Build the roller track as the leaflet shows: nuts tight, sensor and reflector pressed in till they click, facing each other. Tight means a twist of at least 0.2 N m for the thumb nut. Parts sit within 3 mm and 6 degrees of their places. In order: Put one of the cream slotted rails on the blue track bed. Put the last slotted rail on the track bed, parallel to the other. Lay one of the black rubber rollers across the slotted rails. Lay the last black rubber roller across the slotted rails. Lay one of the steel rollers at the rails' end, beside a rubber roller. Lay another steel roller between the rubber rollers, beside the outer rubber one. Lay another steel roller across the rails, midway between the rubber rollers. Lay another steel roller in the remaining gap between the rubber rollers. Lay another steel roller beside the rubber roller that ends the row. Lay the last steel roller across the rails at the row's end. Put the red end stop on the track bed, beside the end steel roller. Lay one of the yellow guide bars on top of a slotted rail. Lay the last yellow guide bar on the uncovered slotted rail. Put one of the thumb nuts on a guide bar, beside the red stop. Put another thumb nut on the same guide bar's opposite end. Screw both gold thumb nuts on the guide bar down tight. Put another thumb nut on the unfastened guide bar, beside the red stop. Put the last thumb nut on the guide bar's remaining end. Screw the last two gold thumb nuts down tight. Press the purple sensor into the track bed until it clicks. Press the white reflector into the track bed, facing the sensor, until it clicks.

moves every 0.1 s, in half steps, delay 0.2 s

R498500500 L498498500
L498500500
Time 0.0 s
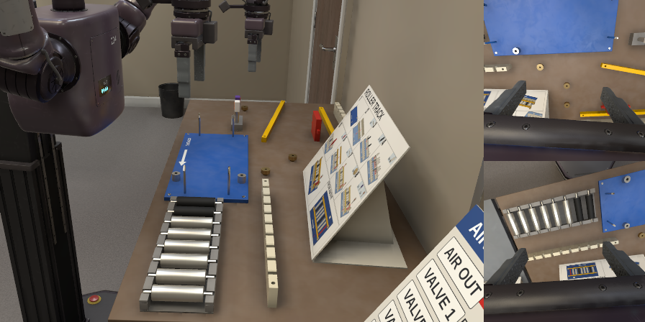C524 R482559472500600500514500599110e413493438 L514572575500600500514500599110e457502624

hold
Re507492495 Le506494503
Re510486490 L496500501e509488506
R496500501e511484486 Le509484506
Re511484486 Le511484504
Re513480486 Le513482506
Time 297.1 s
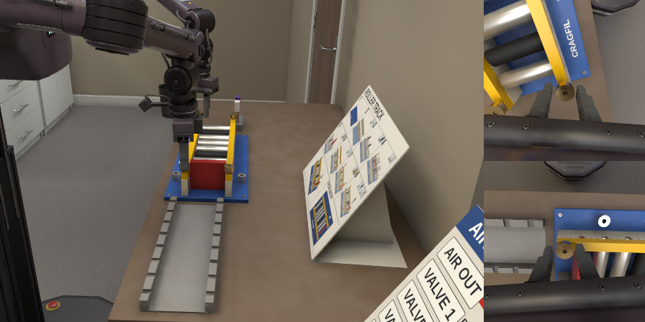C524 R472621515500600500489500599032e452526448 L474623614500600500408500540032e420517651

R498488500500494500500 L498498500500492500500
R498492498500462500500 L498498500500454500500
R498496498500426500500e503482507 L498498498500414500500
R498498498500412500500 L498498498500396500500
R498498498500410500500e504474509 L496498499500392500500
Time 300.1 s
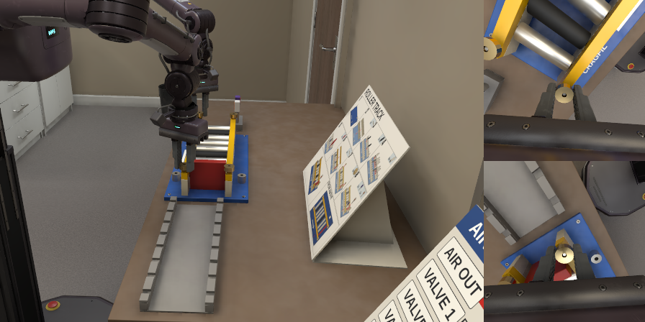C524 R472623515500600500423500564025e453523450 L473623614500600500404500472025e419520652

R498498498500600500510 L500498502500602500510
R498498498500562500507 L500498502500562500507
R500498498500522500500 L502498502502522498500
hold
L500498500500500500500
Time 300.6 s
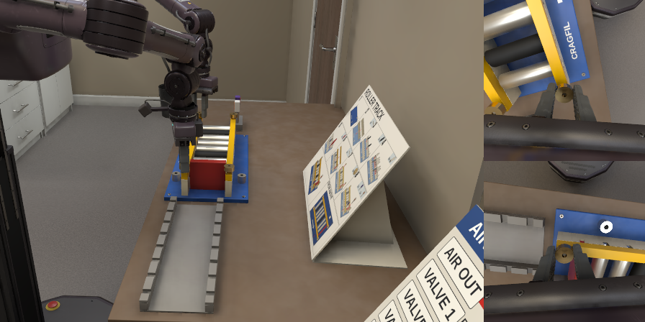C524 R472623515500600500481500598031e452528449 L473623614500600500408500540030e420518651

R496500497
R494500497500492500500 L496498497500494500500
R496498497500454500500e504486509 L496496497500454500500e509498494
R496498499500412500500 L496496497500412500500
R498498500500394498500 L498498498500396500500
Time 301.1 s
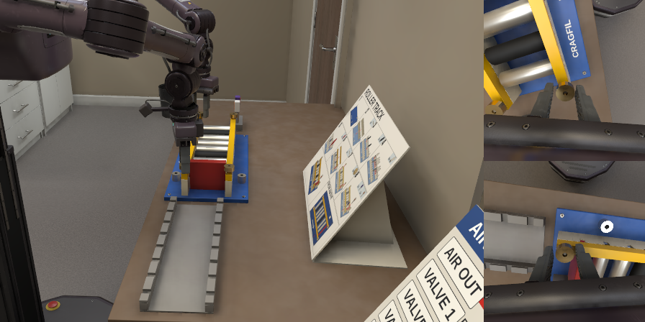C524 R472623515500600500467500594032e453526449 L473623614500600500403500526032e420518651

R498498500500392500500e506470513 L498500500500394500500
R498498500500392500500 L498498500502392500500
R498498498500392500500 L496498497502392500500
R496500497500392500500e503472515 L497498495500392500500
R498498498500400500500 L498496498500400498500
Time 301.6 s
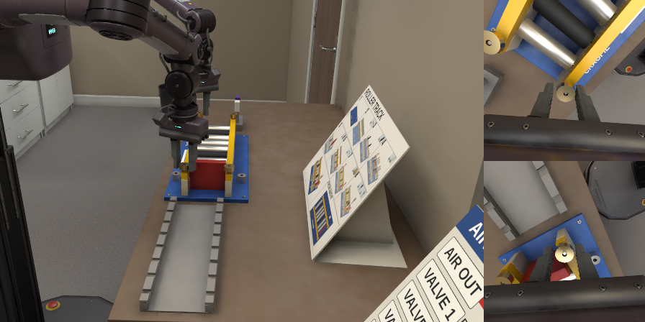C524 R472623515500600500402500521032e454519452 L473623614500600500427500431032e419521652

R498498498500438500500 L498498500502438498500
L496498497500478500500
L498498498
R498498498502500500468 L498498498500500500468
hold
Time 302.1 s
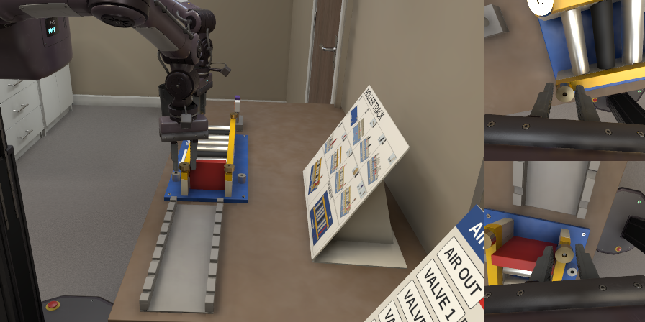C524 R472623515500600500404500473032e454515454 L473623614500600500468500405032e418522652

hold
hold
hold
hold
R498500498500508498500 L498498500500508500500
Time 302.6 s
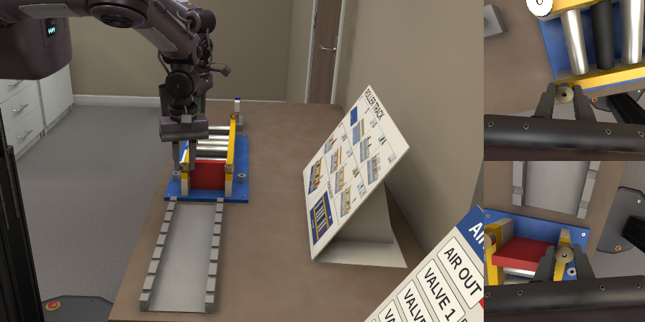C524 R472623515499600500404500473025e454515453 L473623614500600500468500405025e418522652

R498500500500546498500 L498498500500546500500
R498500500500588500500e500516498 L498498500500588500500e509490496
R498500498500606500500 L498498500500606500500
R498500498500606500500 L500498500500608500500
R498500498500608500500 L500498500500608500500
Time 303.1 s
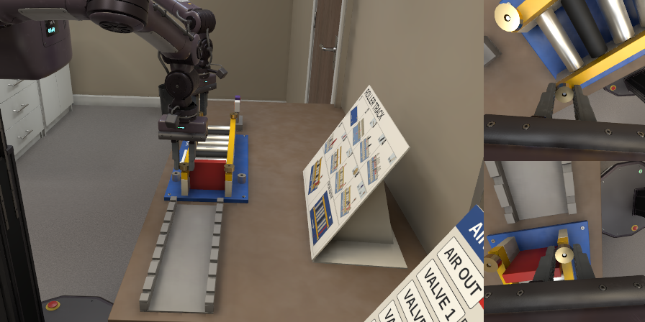C524 R472623515500600500404500527025e454519452 L473623614500600500423500436025e419520652

R498500498500608500500 L500498500500608500500e512486492
R500500498500608500500 L500498502500608500500
R500500498500600500510e498522498 L500498502500602500510
R500500498500562500507 L500498502500564500507
R500500498500522500500
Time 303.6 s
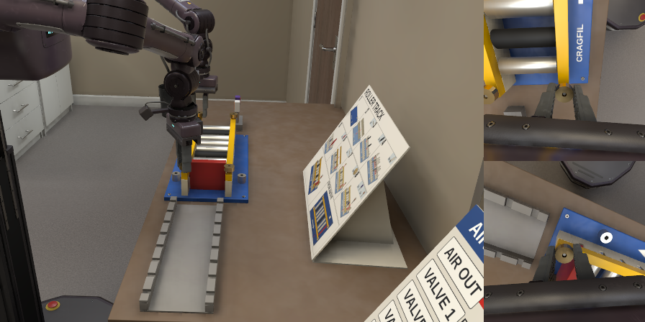C524 R472623515500600500472500596025e453527449 L473623614500600500405500531025e420518651

hold
hold
hold
hold
hold
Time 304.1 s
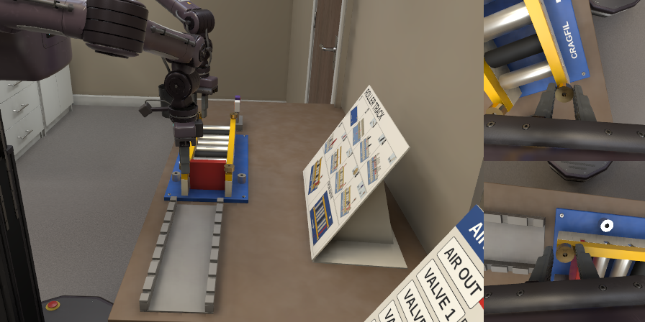C524 R472623515500600500481500598032e453527449 L473623614500600500408500540025e420518651

R496498499500492500500 L498498498500492500500
R496498497500454500500 L498498498500454500500
R496498497500414500500 L496496497500414500500
R498498498500396500500e504472511 L496496497502396500500e504504499
R498498498500392500500 L498498498502392500500
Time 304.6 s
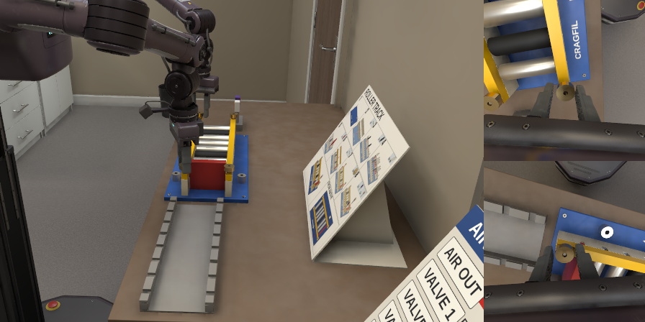C524 R472623515500600500449500586032e453526449 L473623614500600500400500507032e419519652

R498498500500392500500 L498500498500392500500
R496498497500392500500e503474515 L498498498500392500500
R496498497500392500500 L496498499500392500500
R498498498500400500500 L496498499500400498500
R498498498500438500500 L496498497502438498500e504500499
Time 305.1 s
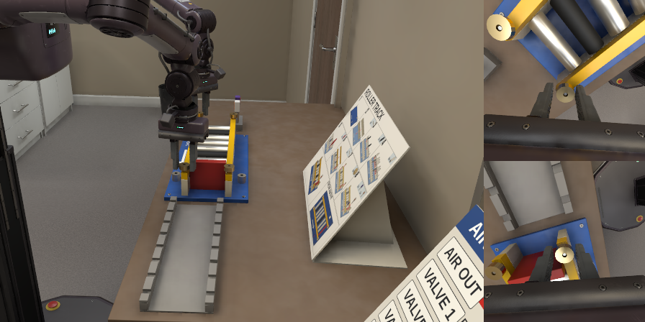C524 R472623515500600500400500500032e454518453 L473623614500600500443499418032e419522652

hold
R498500498502498500500 L500498498500498500500
R498500498502500500468 L498498498500500500468
hold
hold
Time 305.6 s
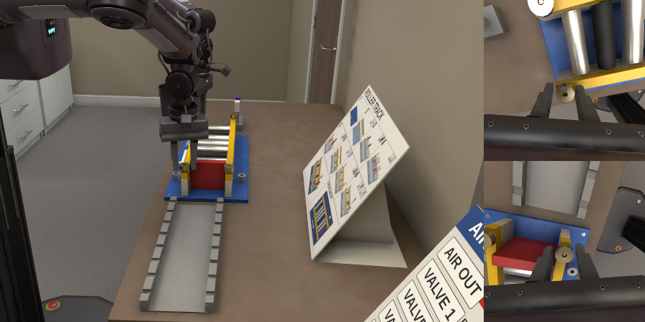C524 R472623515499600500404500473032e454516453 L473623614500600500468500405032e419522652

hold
L498498500500500500500
hold
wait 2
R498500498500546500500e500506500 L498498500500546500500
R498500498500592500500 L498498500500592500500
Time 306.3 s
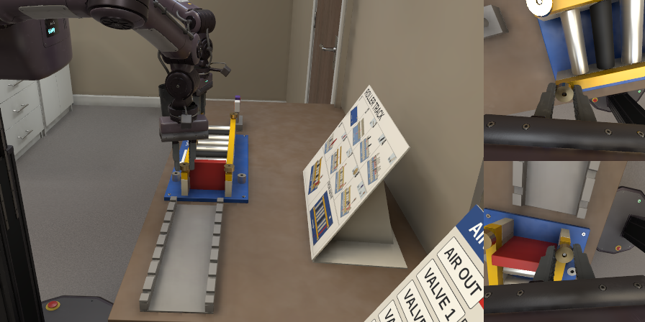C524 R472623515500600500404500473024e454516453 L473623614500600500468500405025e419522652

R498500498498608500500 L500498500500608500500e512490492
R498500498498608500500 L500498500500608500500
R498500498500608500500 L500498500500608500500
R498500498500608498500 L500498500500610500500
R498500498500608500500e498522498 L500498502500610500500e509484494
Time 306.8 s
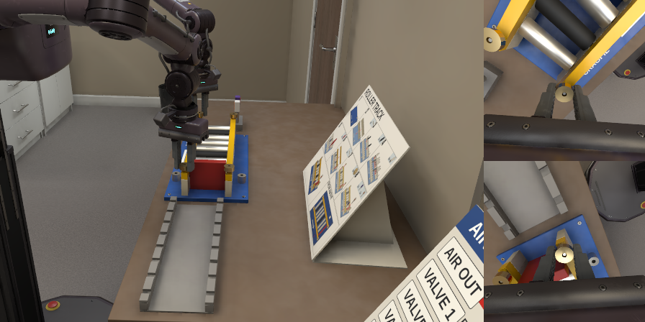C524 R472623515500600500417500555024e453523450 L473623614500600500408500462025e419520652

R498500498500600500510 L500498502500602500510
R500500498500562500507 L500498502500564500507
hold
hold
hold
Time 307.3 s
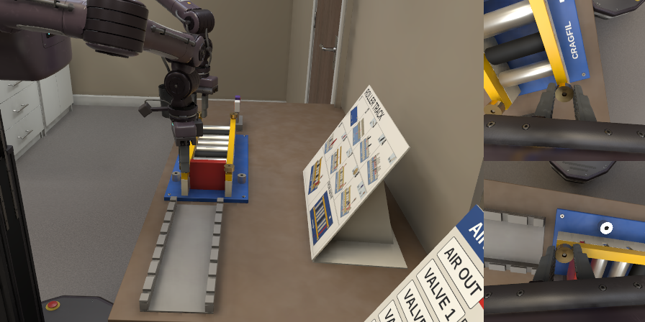C524 R472623515500600500481500598024e453528449 L473623614500600500408500540032e420518651

R496498497
R494498497500492500500 L497498495502494500500
R496498499500454500500 L496498497502454500500
R498498500500414500500 L498498498500414500500
R498498500500396498500e506472511 L498498500500396500500
